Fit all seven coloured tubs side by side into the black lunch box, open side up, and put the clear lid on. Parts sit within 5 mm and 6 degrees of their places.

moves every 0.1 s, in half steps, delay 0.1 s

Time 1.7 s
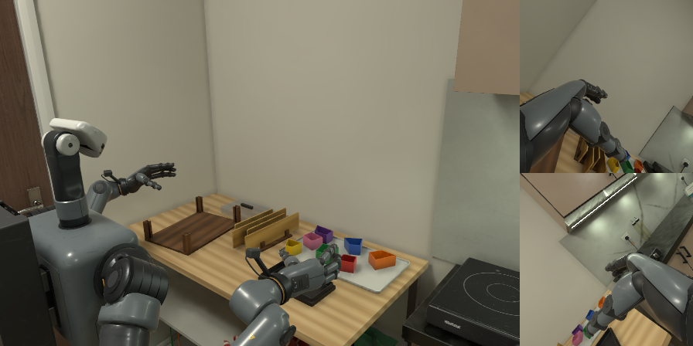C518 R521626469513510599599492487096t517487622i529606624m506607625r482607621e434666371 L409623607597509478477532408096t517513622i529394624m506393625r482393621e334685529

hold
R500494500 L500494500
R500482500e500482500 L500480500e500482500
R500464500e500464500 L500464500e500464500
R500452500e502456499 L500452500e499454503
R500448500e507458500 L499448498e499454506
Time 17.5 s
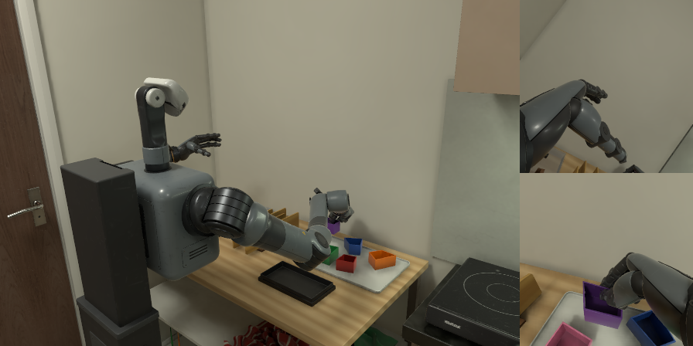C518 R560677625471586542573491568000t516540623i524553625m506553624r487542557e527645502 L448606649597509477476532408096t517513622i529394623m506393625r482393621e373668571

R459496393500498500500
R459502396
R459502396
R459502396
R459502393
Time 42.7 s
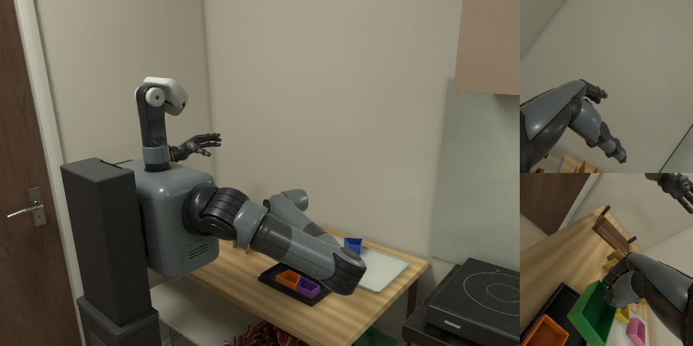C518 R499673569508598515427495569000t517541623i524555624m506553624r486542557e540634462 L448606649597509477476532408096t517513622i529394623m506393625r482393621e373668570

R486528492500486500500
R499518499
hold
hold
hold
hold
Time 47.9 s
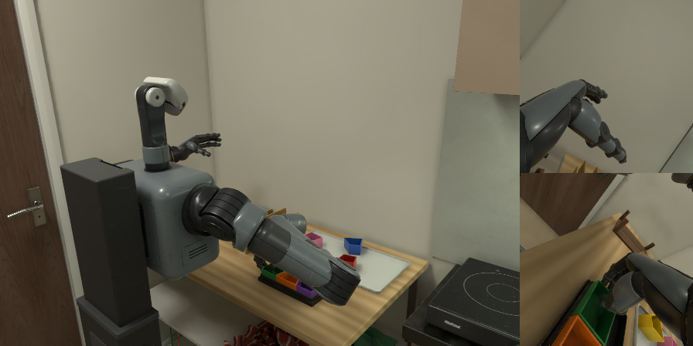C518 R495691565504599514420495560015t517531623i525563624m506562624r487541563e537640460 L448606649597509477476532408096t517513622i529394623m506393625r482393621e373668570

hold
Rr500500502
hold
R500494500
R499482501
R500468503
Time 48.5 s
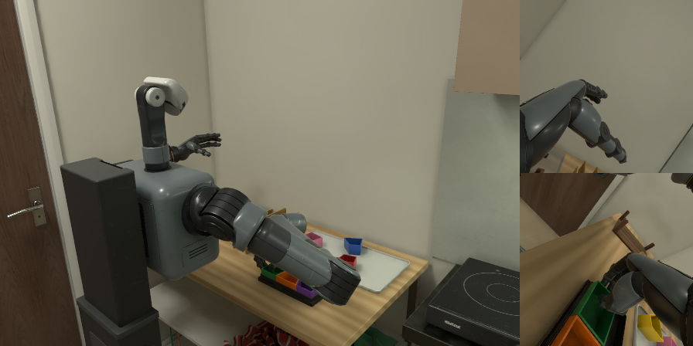C518 R495690565504599514420495560016t517531623i525563624m506563625r487540566e537640460 L448606649597509477476532408096t517513622i529394623m506393625r482393621e373668570

R507446513500502500500
R520434528500504500500
R537444556500504500500
R552464579500506500500
R559478588501508501500
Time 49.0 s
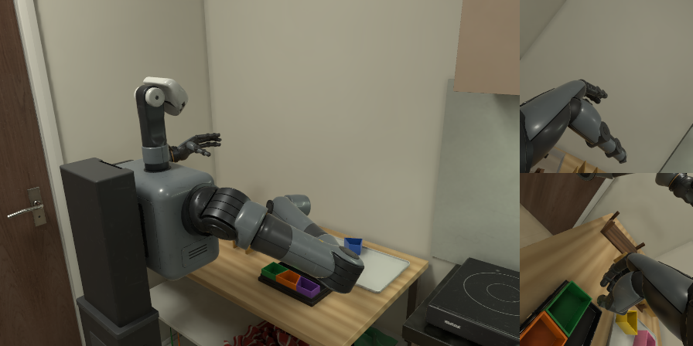C518 R503677577505599514422495562016t517531623i525563624m506563625r487540566e540635470 L448606648597509478476532408096t517513622i529394623m506393625r482393621e373668570

R559488588503510500500
R559494588501510499500
R560498590501510499500
R560500590501510499500
R560502590503512497500
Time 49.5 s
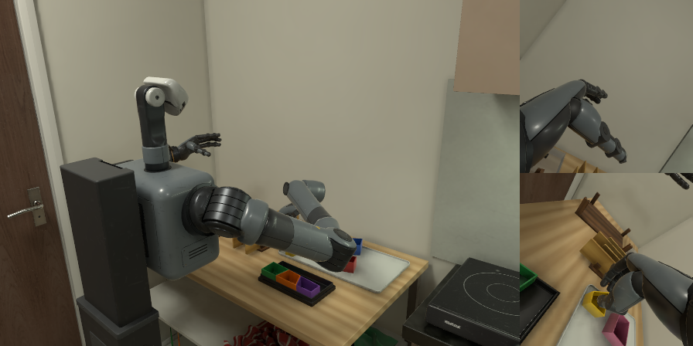C518 R517675599506599514427495568016t517531623i525563624m506563625r487540566e540634486 L448606648597509478476532408096t517513622i529394623m506393625r482393621e373668570

R559502588503510497500
R557506584501508499500
R552516576501506499500
R540528559503506497500
R523532531
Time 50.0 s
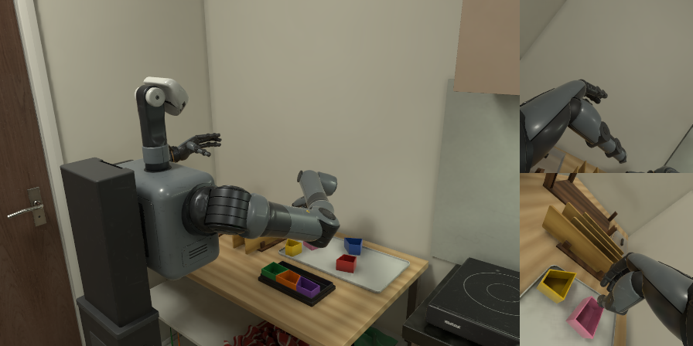C518 R532677621508599514432495573016t517531623i525563624m506563625r487540566e533629509 L448606649597509478476532408096t517513622i529394623m506393625r482393621e373668570

R510528510
R503516500
hold
hold
hold
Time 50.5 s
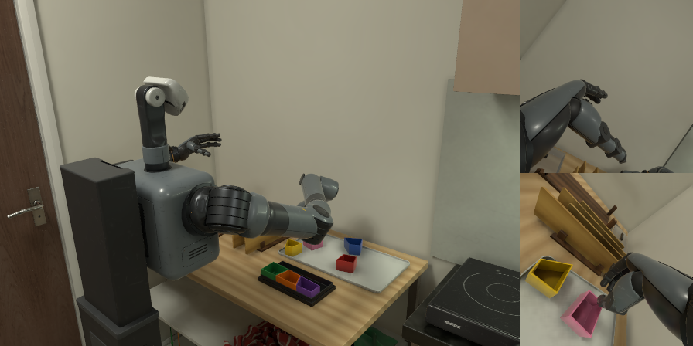C518 R534682624509598515433495574016t517531623i525563624m506563625r487540566e530629514 L448606648597509477476532408096t517513622i529394623m506393625r482393621e373668570

hold
R501500499
hold
hold
R500502500
R500506500
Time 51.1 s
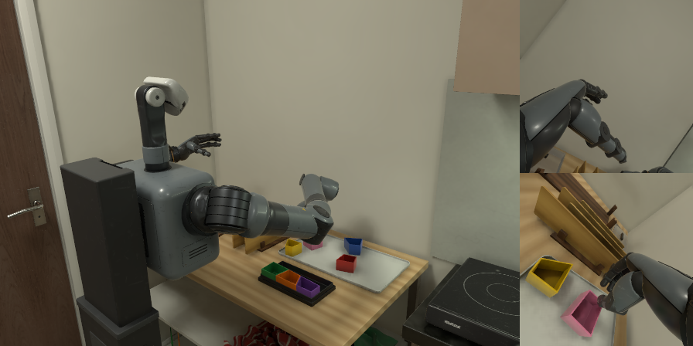C518 R534682624509598515433495574016t517531623i525563624m506563625r487540566e530629514 L448606649597509477476532408096t517513622i529394623m506393625r482393621e373668570

R501514499499500499500
R504524499
R504532499
R503532497
R500526497t500501501i500499501m500497500
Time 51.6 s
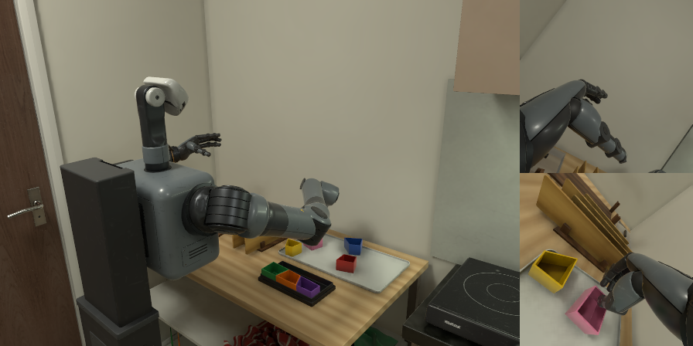C518 R535689623510598514433496574016t517531623i525563624m506563625r487540566e528631515 L448606649597509477476532408096t517513622i529394624m506393625r482393621e373668570

R500520497t500504501i500496501m500495500
R500512500t500504500i500495500m500495500
R500506500t500506500i499493500m500494500
Rt500506500i499493500m500494500
Ri499493500m500494500
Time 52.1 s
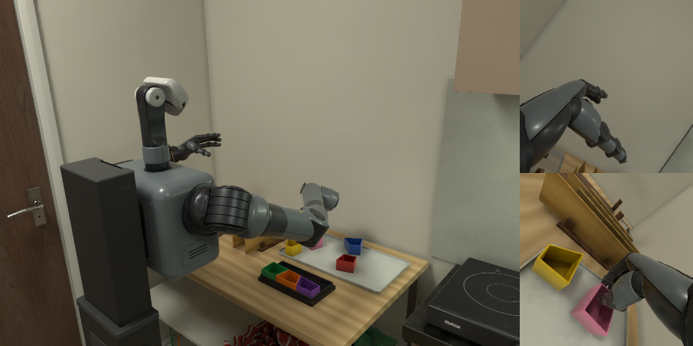C518 R535692623510598514433496574004t517536624i524557625m506556625r487540566e527632515 L448606649597509477476532408096t517513622i529394623m506393625r482393621e373668570

Rt500506500
R500500500499500501500t502514495i499492496m500494496r500500499
Rt504527487i499486493m500489492r500500497
R500500500500500500500t506536479i498480490m500483489
Rm500484490r500500497
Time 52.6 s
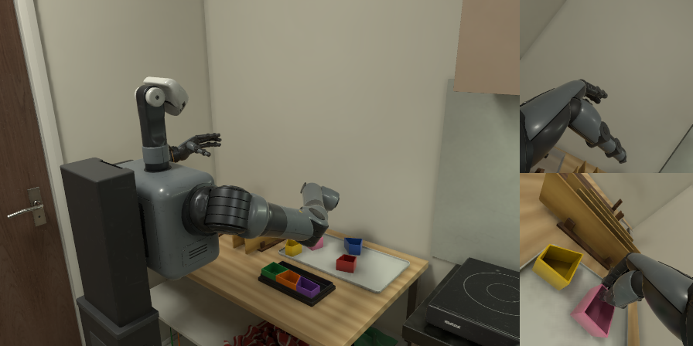C518 R535692623509599514433496574000t517540623i524553625m506552624r487540564e527632516 L448606649597509477476532408096t517513622i529394623m506393625r482393621e373668570

Rt506534481m500483490r500500497
Ri498479490r500500497
R500498500t505533482r500500497
R501486501
R500468500r500501497
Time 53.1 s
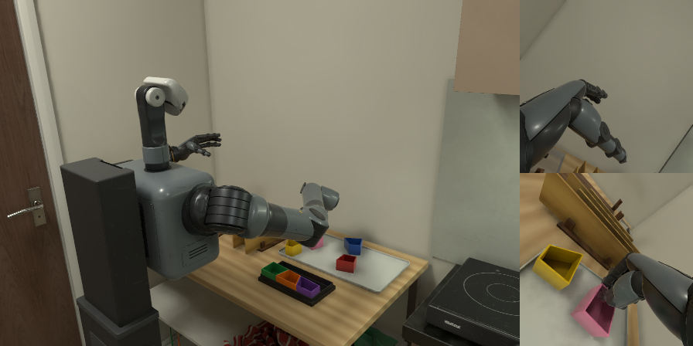C518 R535691623509599514433496574000t516540623i524553625m506552624r487540560e527632515 L448606649597509477476532408096t517513622i529394623m506393625r482393621e373668570

R501440499500502500500e522480486
R501422490500508500500e534476474
R505426463500520500500t506534482r500501499
R508444432500530500500
R508466418500534500500
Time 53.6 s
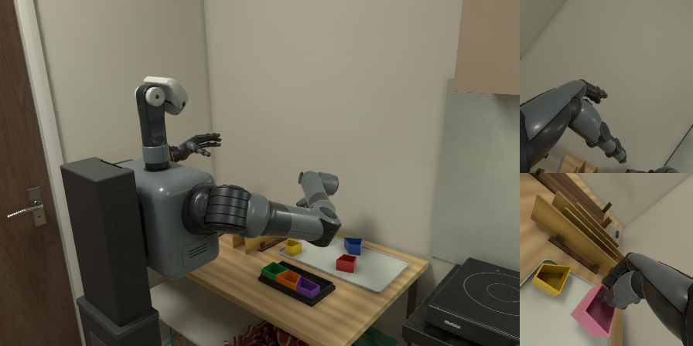C518 R536674616512598513444496583000t516540623i524553625m506552624r487542557e537629502 L448606649597508477476532408096t517513622i529394623m506393625r482393621e373667570

R508482421499536501500
R506492428499538501500
R505498435500536500500
R505500441499536499500
R505500443497536500500
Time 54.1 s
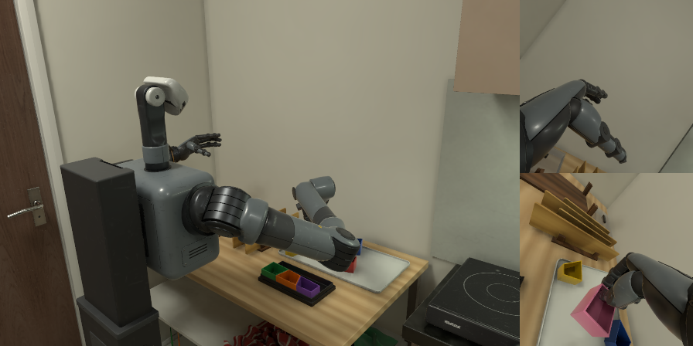C518 R537671598515598509471495596000t516540623i524553625m506552624r487542557e541632483 L448606649597509477476532408096t517513622i529394624m506393625r482393621e373667570

R505500446499536501500
R505502446500536500500
R504502448499536499500
R504500448499538499500
R505498446500538500500
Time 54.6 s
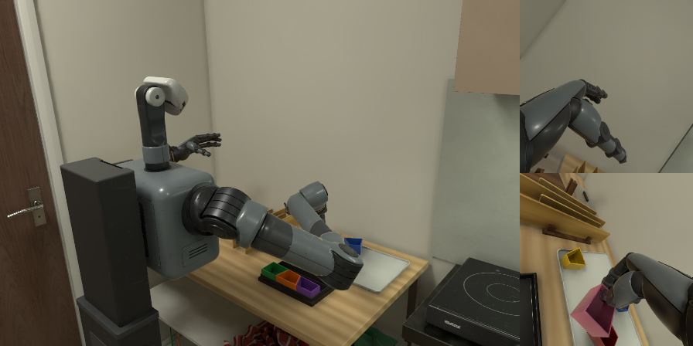C518 R539671583517599503505496600000t516540623i524553625m506552624r487542557e540636469 L448606649597509477476532408096t517513622i529394623m506393625r482393621e373667570

R505500443500536500500
R506502439499536499500
R508502435499536499500
R508504429497536500500
R508506424497536500500
